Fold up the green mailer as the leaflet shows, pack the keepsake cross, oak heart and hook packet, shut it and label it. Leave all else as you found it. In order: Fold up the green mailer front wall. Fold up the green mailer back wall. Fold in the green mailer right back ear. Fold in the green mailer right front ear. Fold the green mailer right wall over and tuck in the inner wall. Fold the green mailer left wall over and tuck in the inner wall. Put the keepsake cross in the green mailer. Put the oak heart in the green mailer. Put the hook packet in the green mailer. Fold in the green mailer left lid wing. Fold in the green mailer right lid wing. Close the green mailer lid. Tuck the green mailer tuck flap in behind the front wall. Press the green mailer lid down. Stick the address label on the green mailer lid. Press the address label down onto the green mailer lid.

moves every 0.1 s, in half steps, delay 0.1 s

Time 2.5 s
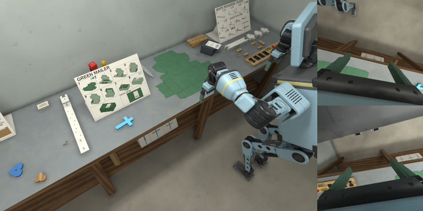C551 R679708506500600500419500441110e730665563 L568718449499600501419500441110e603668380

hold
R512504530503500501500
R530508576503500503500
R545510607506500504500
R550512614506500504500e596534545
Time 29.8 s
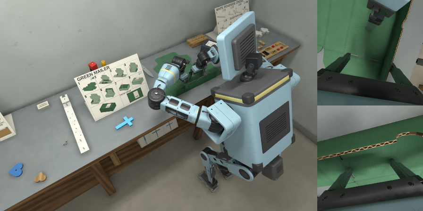C551 R565760537488597519416500445110e645705550 L535748508519597516557502418110e490704430

L453520461495502498500
L452516491494502496500
L459510522499502492500e501502502
L471508544502500489500
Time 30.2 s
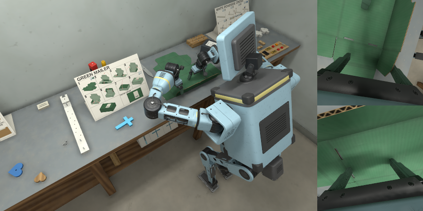C551 R565760537488597519416500445110e645705550 L526752499522596514556499417110e487707419

L486506558502500489500
L501506563501502489500
L518508564501502489500
L533510559501500491480
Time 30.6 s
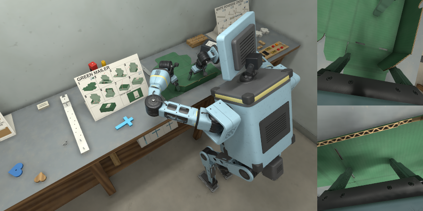C551 R565760537488597519416500445110e645705550 L522752509531594515554495416110e489708426

L554510534500500494500
L573510509499502496462
L575510485
L566508471500500500469
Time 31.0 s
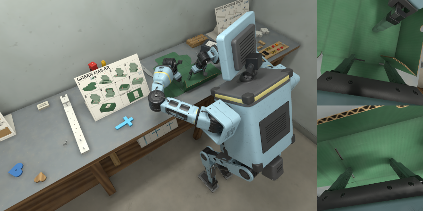C551 R565760537488597519416500445110e645705550 L534754516536592514553492416077e492710435

L550504462e493496486
L534500465e492494484
L518500477e494496487
L506502492499500498500
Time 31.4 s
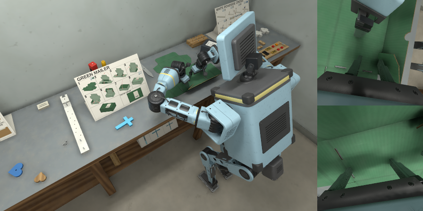C551 R565760537488597519416500445110e645705550 L545755509535593514553493416046e491710433

hold
hold
hold
L473496507498500501478
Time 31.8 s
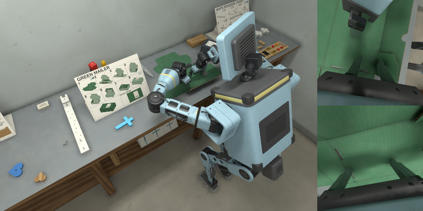C551 R565760537488597519416500445110e645706550 L546755508536592514553492416046e491710432

L446490510497500503460
L430488501495498510462
L427492491495504516500
L429496501500532517500
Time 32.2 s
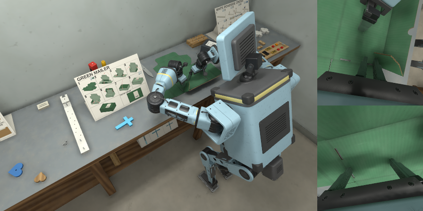C551 R565760537488597519416500445110e645706550 L537753508533594512554492416009e490708430

L434500516501560516500
L439502525503574516500e517488537
L437502526504578518500e518486534
L437502526504578518500e518488534
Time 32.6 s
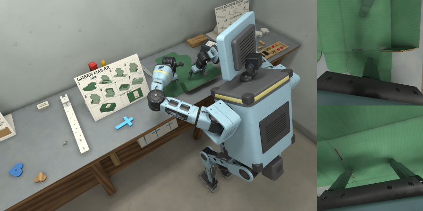C551 R565760537488597519416500445110e645705550 L523752510524597503520498402000e492706434

L438504528503578516500e519492536
L436504528503578516500e518492528
L436502528506576517500
L438512530506578517500
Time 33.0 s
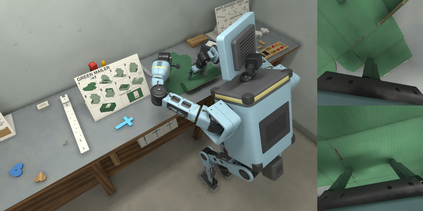C551 R565760537488597519416500445110e645705550 L509752515511599496463500407000e496704441

L444524528503574516500
L465532521502558512500
L485538512503538508500
L496534506503518503500
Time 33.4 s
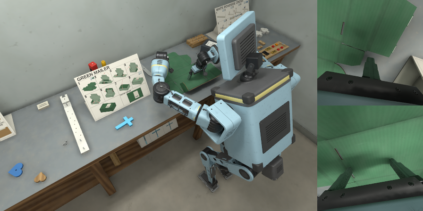C551 R565760537488597519416500445110e645705550 L498756520498600496422496438000e498704445

L499524503501504502500
L501514502
hold
hold
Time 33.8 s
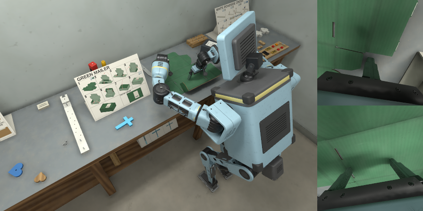C551 R565760537488597519416500445110e645705550 L498760520496600497417495444000e498706445

L508508518500502500500
L515506531
L515506531500502500500
L510504516
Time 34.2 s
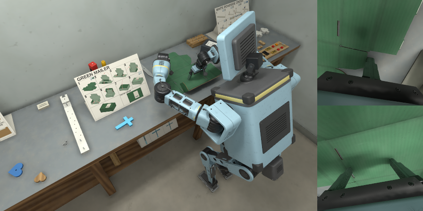C551 R565760537488597519416500445110e645705550 L500760524495600497417494445000e500706448

L506498513
L506492513
L508484512503500497500
L508480512504500494500
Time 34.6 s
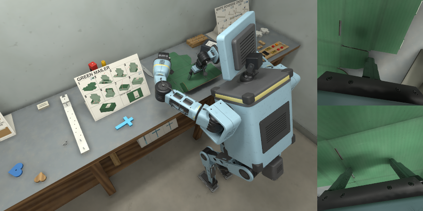C551 R565760537488597519416500445110e645705550 L500759524495600496417493445000e501706449

L510478511507500489500
L511478513510500486500
L511480513510500486500
L508484512511500488500
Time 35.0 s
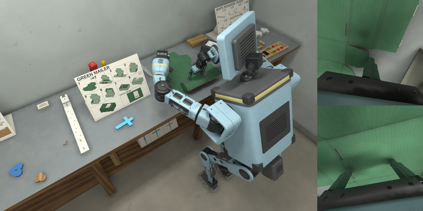C551 R565760537488597519416500445110e645705550 L501754525501600500416501445000e500704448

L494496502508500491500
L480510492506500492500
L480528490502498495500
L488540496501498497500
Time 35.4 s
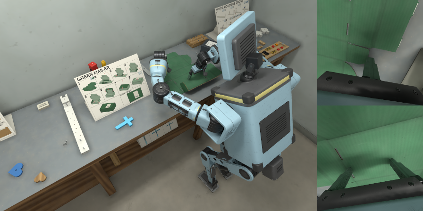C551 R565760537488597519416500445110e645705550 L499754524507600505416509446000e498705445

L504534507502500495500
L515518512507500489500
L517496513512500481500
L515480514515500476500
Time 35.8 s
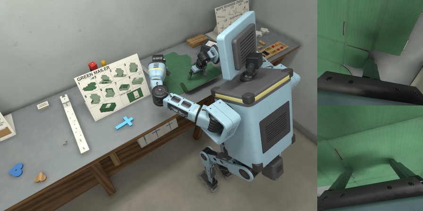C551 R565760537488597519416500445110e645705550 L500759524513599508417515446000e497709444

L523470518516500473500
L531466523515498476500
L542468530506486481500
L553474537497474484500
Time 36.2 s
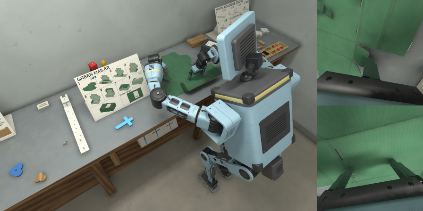C551 R565760537488597519416500445110e645705550 L503752527529594519423534446000e495710440

L545484533492466488500
L539490527490464491500
L536498526489466493500
L537506528489466493500e514492523
